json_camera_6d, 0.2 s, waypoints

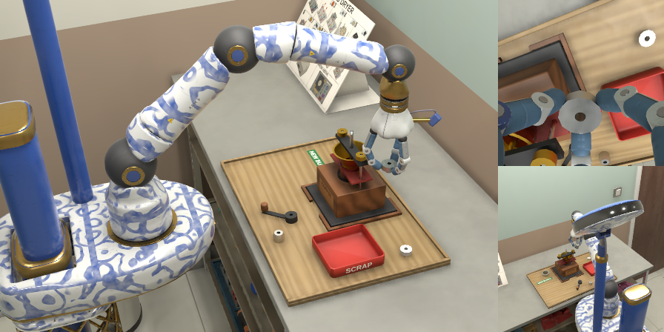R 314 -5 1611, 5 81 58, -55 51 -66, 31, tips 0 -23 146, 19 11 146, -21 12 146. Base. Camera 1115, -6 -82 -57
{"arm": {"position": [0.314, -0.005, 1.611], "rotation": [0.834, 0.282, -0.474, -0.549, 0.510, -0.663], "gripper": 0.031, "thumb": [0.000, -0.023, 0.146], "index": [0.019, 0.011, 0.146], "middle": [-0.021, 0.012, 0.146]}, "base": [0.000, 0.000, 0.000]}

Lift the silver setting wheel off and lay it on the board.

{"arm": {"position": [0.333, 0.045, 1.621], "rotation": [0.793, 0.310, -0.524, -0.605, 0.492, -0.626], "gripper": 0.016, "thumb": [0.000, -0.013, 0.142], "index": [0.006, 0.004, 0.140], "middle": [-0.008, 0.005, 0.140]}, "base": [0.000, 0.000, 0.000]}
